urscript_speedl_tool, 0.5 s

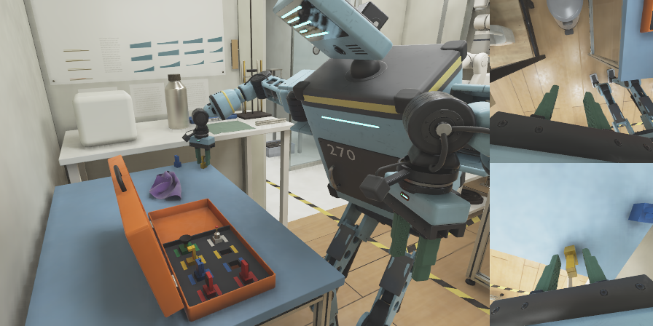R -202 462 1304, 0 100 1, -87 -1 50, 39. L 236 294 373, 0 100 0, -11 0 99, 44. Base. Camera 1293, -1 34 94, 100 3 0

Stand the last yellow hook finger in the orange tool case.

speedl(in_tool([0.000, 0.000, 0.003, 0.00, 0.00, 0.00]), a=5) # right
rq_move(235) # right
speedl(in_tool([0.000, 0.000, 0.000, 0.00, 0.00, 0.00]), a=5) # left
rq_move(153) # left
set_base([0.000, 0.000, 0.000])
